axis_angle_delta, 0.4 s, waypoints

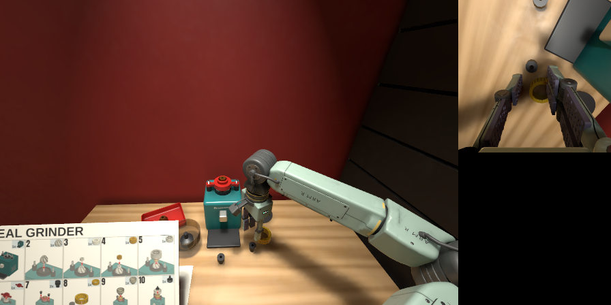R 604 72 103, 0 0 -100, 69 73 0, 35. Base. Camera 242 29 577, 83 29 -47, 33 -94 0

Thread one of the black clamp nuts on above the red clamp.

position: -0.5 -0.4 -6.1; rotation: -0.01 0.01 1.00 4.2; gripper: 3.6
